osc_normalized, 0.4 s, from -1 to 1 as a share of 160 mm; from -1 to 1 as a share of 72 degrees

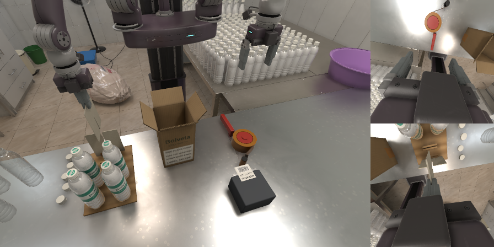R 381 -386 295, 0 0 -100, -1 -100 0, 2. L 450 213 391, 0 0 -100, 0 -100 0, 94. Base. Camera 952 -189 690, -68 19 -71, 28 96 -1

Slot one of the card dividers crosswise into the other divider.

[0.008, -0.006, -0.145, 0.000, 0.000, 0.000, 1.00, 0.000, 0.000, 0.000, 0.000, 0.000, 0.000, -1.00, 0.000, 0.000, 0.000]
